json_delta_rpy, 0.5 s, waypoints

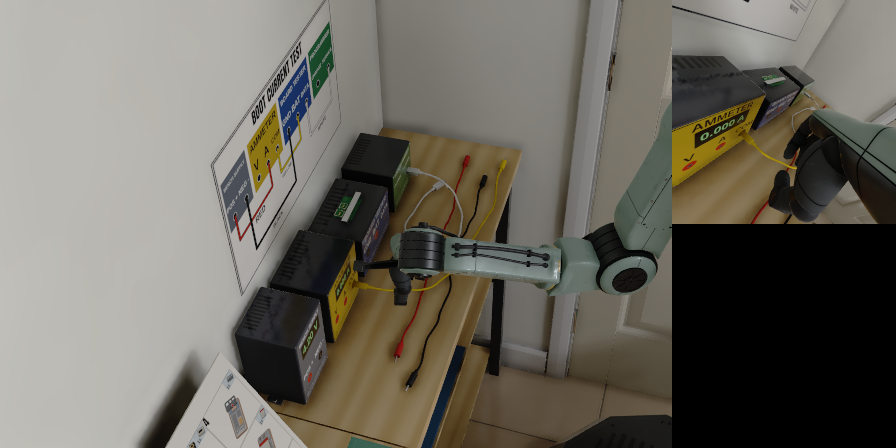R 535 180 81, 10 5 -99, 44 -90 0, 10, tips 22 36 129, 23 77 131, 8 52 90, -13 48 80. Base. Camera -58 1184 1389, 42 -58 -70, -85 -51 -8

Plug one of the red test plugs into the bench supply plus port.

{"arm": {"position": {"x": -17.1, "y": 20.5, "z": -7.5}, "rotation": {"roll": 0.4, "pitch": -0.5, "yaw": 34.0}, "thumb": {"thumb_x": -0.4, "thumb_y": 0.1, "thumb_z": -0.1}, "index": {"index_x": -0.4, "index_y": 0.4, "index_z": 0.1}, "middle": {"middle_x": 0.0, "middle_y": 0.1, "middle_z": 0.2}, "ring": {"ring_x": 0.0, "ring_y": 0.1, "ring_z": -0.7}}}
